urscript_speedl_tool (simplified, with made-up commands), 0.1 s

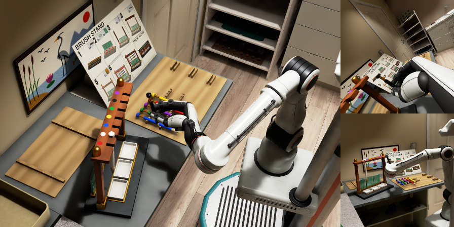R 22 1050 995, -86 30 41, 43 0 90, 5, tips 21 52 177, 34 78 178, 9 79 178, -14 61 79, -31 60 72. Base. Camera 2159, 5 73 69, 100 -7 0

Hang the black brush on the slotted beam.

speedl(in_tool([0.065, -0.162, -0.037, -0.05, 0.75, 0.04]), a=5)
rq_move(255)
set_thumb([0.000, 0.000, 0.000])
set_index([0.000, 0.000, 0.000])
set_middle([0.000, 0.000, 0.000])
set_ring([0.000, 0.000, 0.000])
set_little([0.000, 0.000, 0.000])
set_base([0.000, 0.000, 0.00])
